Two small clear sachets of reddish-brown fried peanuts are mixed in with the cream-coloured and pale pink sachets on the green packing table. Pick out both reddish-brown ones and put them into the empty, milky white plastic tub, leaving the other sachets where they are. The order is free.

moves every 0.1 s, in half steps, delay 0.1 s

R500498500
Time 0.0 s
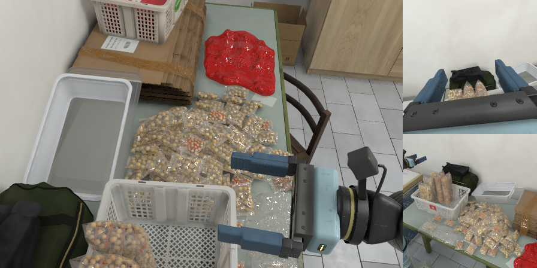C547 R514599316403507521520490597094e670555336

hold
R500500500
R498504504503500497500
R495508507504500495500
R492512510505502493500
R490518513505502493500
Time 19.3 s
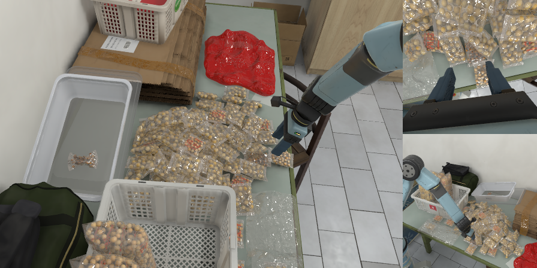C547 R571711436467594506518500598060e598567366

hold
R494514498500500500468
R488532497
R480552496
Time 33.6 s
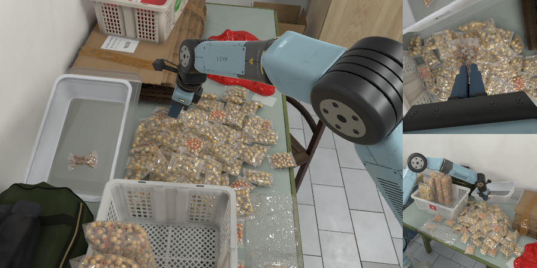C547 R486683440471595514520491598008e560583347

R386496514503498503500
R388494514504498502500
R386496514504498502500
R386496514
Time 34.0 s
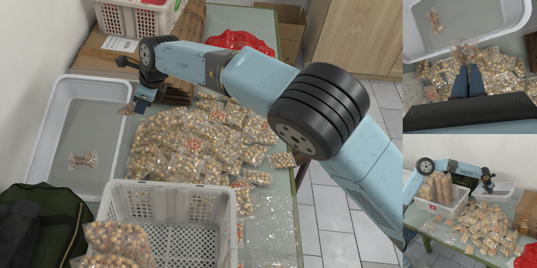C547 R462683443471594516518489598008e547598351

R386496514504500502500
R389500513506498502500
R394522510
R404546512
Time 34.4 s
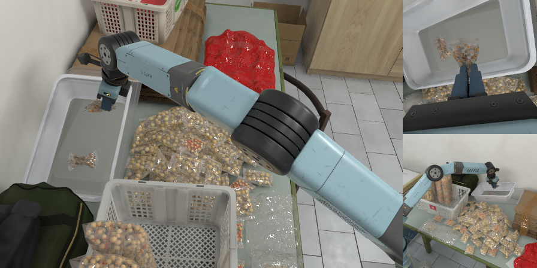C547 R438684445470594518517487598008e536618358

R424574510501500503500
R446588506
R466590503
R480584502
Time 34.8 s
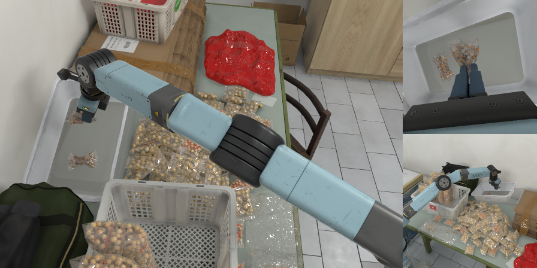C547 R426702446470594518517487598008e530639366

R496570500
R506558500
R510540498
R508528497
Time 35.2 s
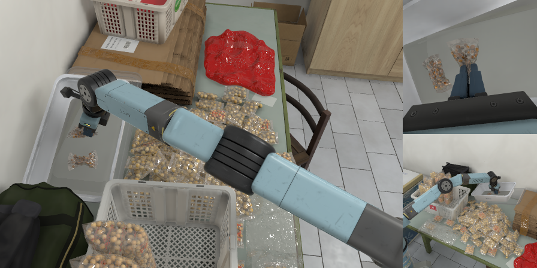C547 R426715446469593518517487598008e529644366

R505512498
R503502499
R501496498500500500497
hold
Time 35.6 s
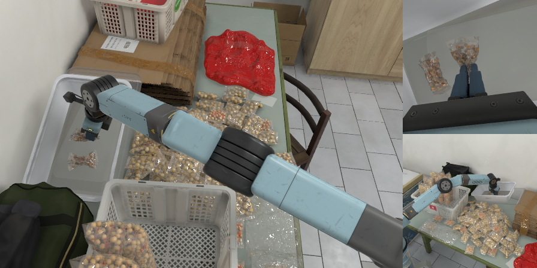C547 R426717446469593518517487598006e528644365

hold
hold
hold
R503496499500500500540
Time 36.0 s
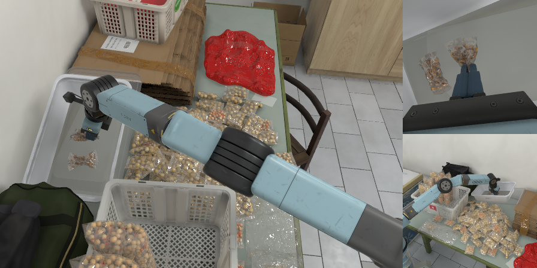C547 R426718446469593518517487598004e528644365

R503496499500500500540
R500496500502500501540
R500496500502500501538
R501496498500500500500
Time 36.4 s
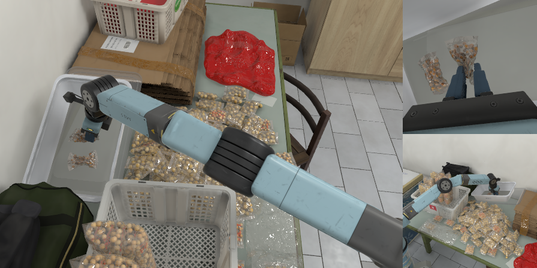C547 R426718446469593519517486598028e528644365

hold
hold
hold
R503492499
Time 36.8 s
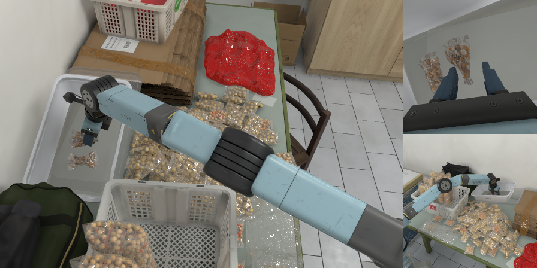C547 R426718446469593518517487598048e528644365

R506474496
R512452492
R518424488
R523406486e517426479
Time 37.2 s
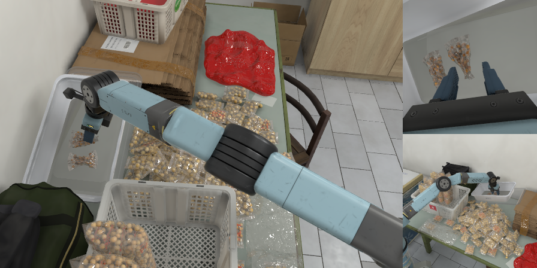C547 R428709445469593518517487598048e529636362

R527394481e523418475
R533394477
R545408471
R558428465
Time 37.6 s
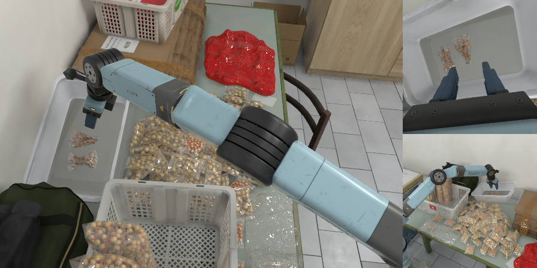C547 R436689441469593518518487598048e535618355

R559450462
R555466466
R544480473
R533484479
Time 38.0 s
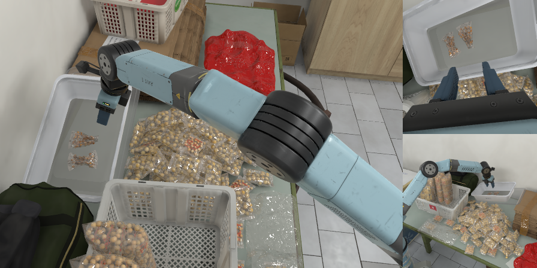C547 R447682434469593518517487598048e541603346

R518488488
hold
R501498498
hold
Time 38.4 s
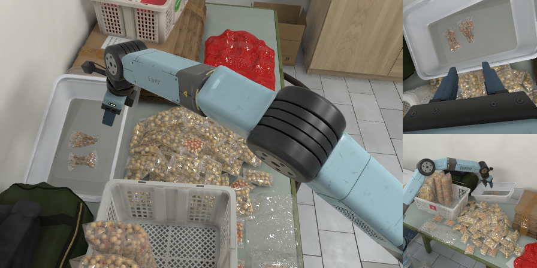C547 R449681433469593518517487598048e543601344

hold
hold
hold
hold
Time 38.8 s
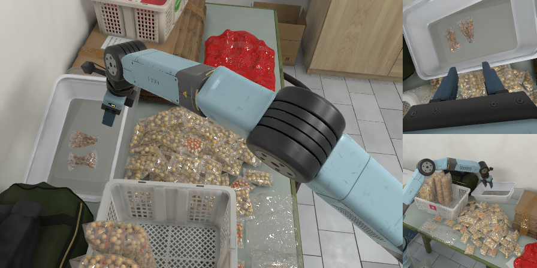C547 R449681433469593518517487598048e543601344

hold
hold
hold
hold
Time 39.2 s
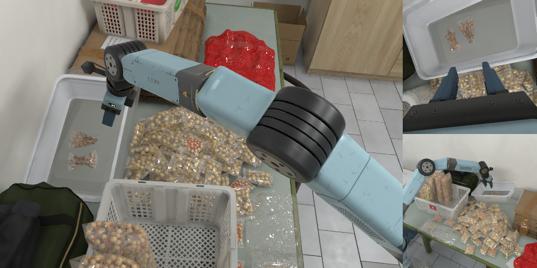C547 R449681433469593518517487598048e543601344

done
